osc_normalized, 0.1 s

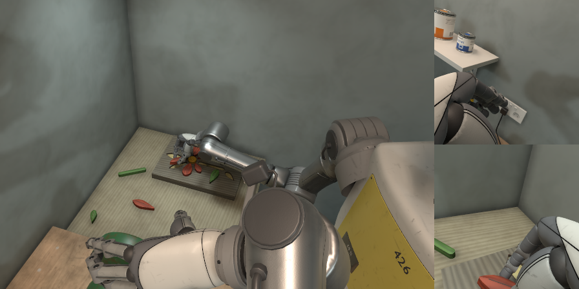R 431 -686 76, 38 16 -91, 38 -92 0, 8, tips 16 32 134, 17 65 136, 7 48 68, -11 47 60. L 512 -24 629, 34 -72 -60, -91 -42 0, 104, tips 9 10 133, 25 -112 135, 6 -113 135, -11 -113 131. Camera 475 234 1039, -15 -71 -69, -99 13 9

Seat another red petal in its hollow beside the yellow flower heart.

[0.003, -0.006, -0.013, -0.002, -0.007, -0.024, 1.00, 0.000, 0.000, 0.000, 0.000, 0.000, 0.000, 0.000, 0.000, 0.000, 0.000, 0.000, 0.000, 0.000, 0.000, 0.000, 0.000, 0.000, 0.000, -1.00, 0.000, 0.000, 0.000, 0.000, 0.000, 0.000, 0.000, 0.000, 0.000, 0.000, 0.000, 0.000]
